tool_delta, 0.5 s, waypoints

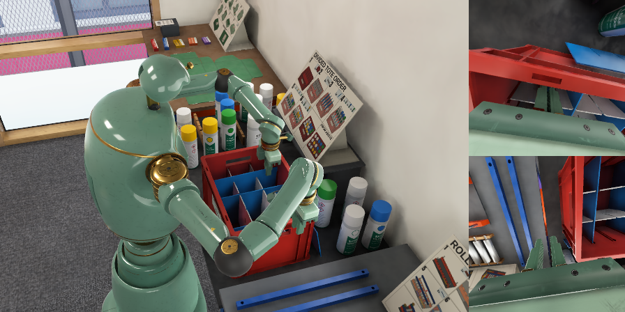R 192 965 835, 0 100 0, -37 0 93, 16. L 134 1092 1219, -1 100 -1, 30 -1 -95, 3. Base. Camera 1264, 0 64 77, 100 -1 0

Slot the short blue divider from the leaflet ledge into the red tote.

R500500500 L499500523500503500497 B500500500
